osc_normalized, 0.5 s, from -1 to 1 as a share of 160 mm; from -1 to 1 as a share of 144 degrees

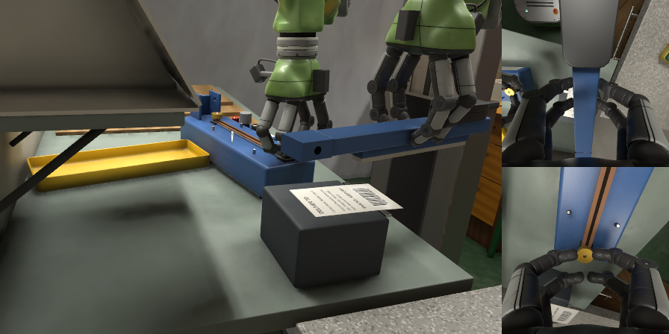R 520 221 73, -2 8 -100, -96 -26 0, 17, tips 18 -16 131, 18 16 131, -18 10 128, -18 -10 128. L 483 396 160, 0 0 -100, 1 100 0, 29, tips 18 22 146, 18 -22 146, -18 -23 146, -18 22 146. Base. Camera 926 731 292, -50 -79 -35, -85 52 5

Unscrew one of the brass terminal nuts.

[-0.072, -0.084, -0.003, 0.000, 0.001, 0.429, 0.98, 0.002, -0.008, 0.004, 0.000, 0.015, 0.004, 0.000, 0.013, 0.010, 0.000, -0.015, 0.010, 0.000, 0.000, 0.000, 0.000, 0.000, 0.000, 0.77, 0.000, 0.000, 0.000, 0.000, 0.000, 0.000, 0.000, 0.000, 0.000, 0.000, 0.000, 0.000, 0.000, 0.000, 0.000]
